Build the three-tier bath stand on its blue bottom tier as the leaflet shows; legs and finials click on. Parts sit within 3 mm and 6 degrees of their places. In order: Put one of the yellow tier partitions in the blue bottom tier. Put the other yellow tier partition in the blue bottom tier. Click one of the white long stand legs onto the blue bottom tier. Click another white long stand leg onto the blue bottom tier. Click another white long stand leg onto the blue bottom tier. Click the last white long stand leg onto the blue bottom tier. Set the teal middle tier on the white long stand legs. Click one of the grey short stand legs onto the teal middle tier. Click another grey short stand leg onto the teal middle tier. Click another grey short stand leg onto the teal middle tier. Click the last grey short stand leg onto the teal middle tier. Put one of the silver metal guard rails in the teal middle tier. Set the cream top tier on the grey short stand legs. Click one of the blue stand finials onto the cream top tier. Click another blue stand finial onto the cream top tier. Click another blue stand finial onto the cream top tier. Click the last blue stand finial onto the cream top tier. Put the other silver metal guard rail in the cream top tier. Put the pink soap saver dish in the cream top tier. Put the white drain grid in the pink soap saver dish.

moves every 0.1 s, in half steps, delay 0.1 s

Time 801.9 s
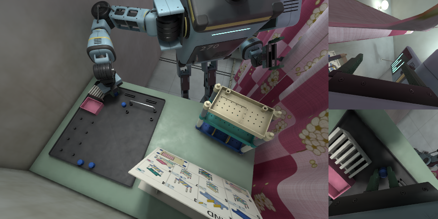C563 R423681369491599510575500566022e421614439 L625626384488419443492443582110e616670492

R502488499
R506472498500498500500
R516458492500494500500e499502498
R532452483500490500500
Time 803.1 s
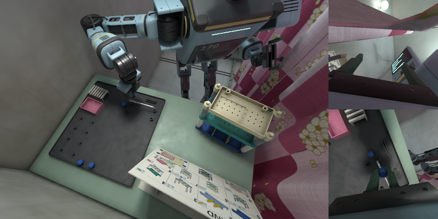C563 R459655351488599507548500588022e415611406 L625626384488419443492443582110e616670492

R586452456500474500500
R586452456499474498500
R586452456499476498500
R585452457500476500500
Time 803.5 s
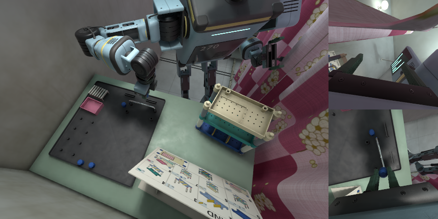C563 R477644342487599504530500595022e420606380 L625626384488419443492443582110e616670492

R586452456500476500500e550466392
R586452454500476500500
R586454454500476500500
R586454456499474498500e570458419
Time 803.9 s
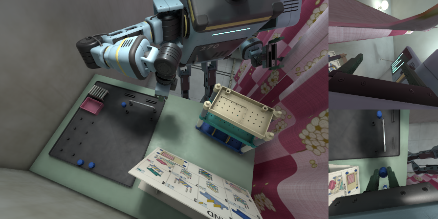C563 R496634333486599502512500599022e433599358 L625626384488419443492443582110e616670492

R586452456499474498500e572438438 Le500498500
R586452456499476498500e574422452
R585454457500476500500e574418464
R584452455498476501500e580426469
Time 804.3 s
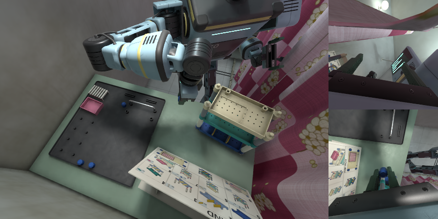C563 R515623323486599500493499600022e450584346 L625626384488419443492443582110e616670492

R586456454497476499500e587450464
R590464453497474499500e587468464
R592478452497472499500e590480465
R593490452500472500500e595474474
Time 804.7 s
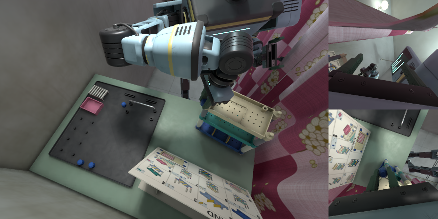C563 R535616314487599497474500597022e469575339 L625626384488419443492443582110e616670492

R595496451500472500500e597476480
R597498450497472499500
R597500450497472499500
R595498449498472501500
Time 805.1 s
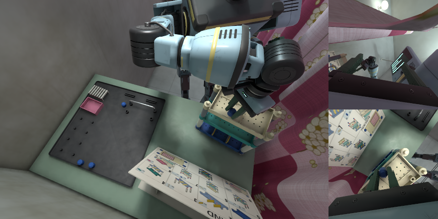C563 R556615303488599494454499589022e491573334 L625626384488419443492443582110e616670492

R595498449498472501500
R593500452497474499500
R580502460497478499500
R561502469498482501500
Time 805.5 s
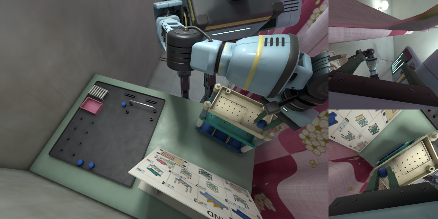C563 R576615294489599492438500579022e515575334 L625626384488419443492443582110e616670492

R540506476498486501500
R526508485497492499500
R512506492499496498500
R505502496
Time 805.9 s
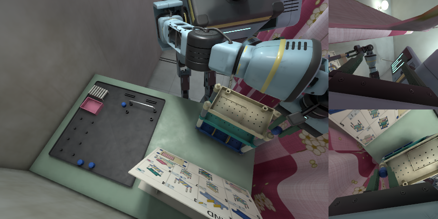C563 R582616290490599490433500574022e524578336 L625626384488419443492443582110e616670492

hold
hold
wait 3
R497510499
R497520499501500502500
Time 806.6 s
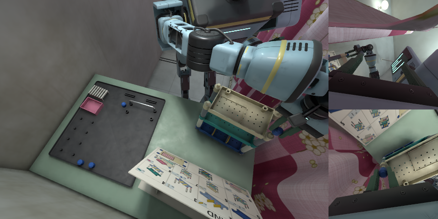C563 R583616290490599491433500574022e524578336 L625626384488419443492443582110e616670492

R497522499
R499520498
R499524498
R500528500
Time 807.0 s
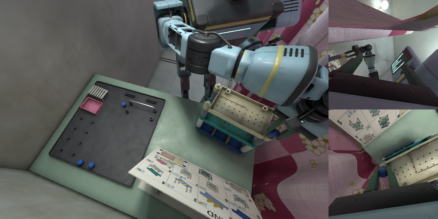C563 R582621290489599491433500574022e523580334 L625626384488419443492443582110e616670492

R500528500
R501526502
R500528500
R500526500
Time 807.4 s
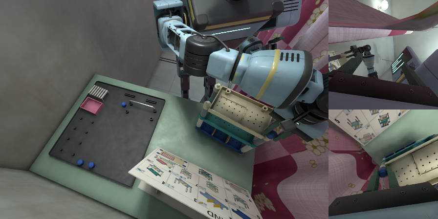C563 R582623290490599490433501574022e522581334 L625626384488419443492443582110e616670492

R500518500
R500508500
R500506500
hold
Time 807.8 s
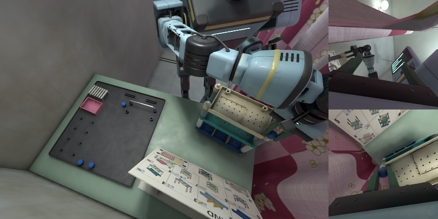C563 R582623290490599490433500574022e522581334 L625626384488419443492443582110e616670492

hold
R498504501501500502519
R500500500
R500488500
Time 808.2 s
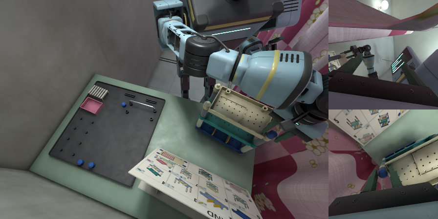C563 R582623290489599491433500574041e522581334 L625626384488419443492443582110e616670492

R501476502
R494462500
R482454498500498500500
R447466495
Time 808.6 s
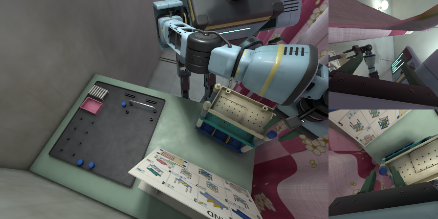C563 R581616290489599490433500574041e522578335 L625626384488419443492443582110e616670492

R411488492499498503500e407480487
R391506488499498503500e388488487
R389512489499498503500
R394516492499496503500
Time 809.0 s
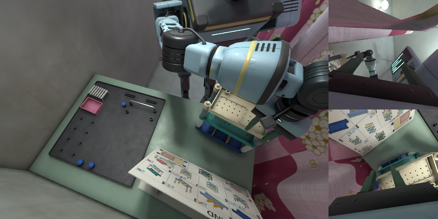C563 R559615287488599489432500573041e500575333 L625626384488419443492443582110e616670492

R396514491499496503500
R393516490499498504500
R391516488499498504500
R391516490499498503500
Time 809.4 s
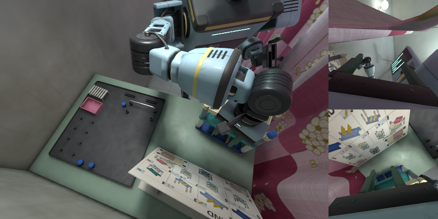C563 R536619285486598486430500571041e480578334 L625626384488419443492443582110e617670492

R393514490497498503500e415510524
R393514490497498503500e422510526
R393514490499496503500e425512529
R393516490499496503500e430518530
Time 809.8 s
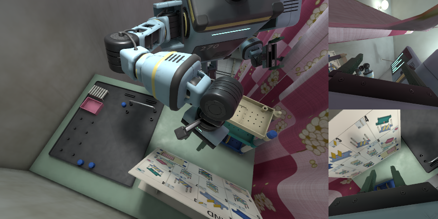C563 R513621282485598484428500570041e462580340 L625626384488419443492443582110e617670492

R393516490497498503500
R394516492497498503500
R393514490497498503500
R393516490499498504500
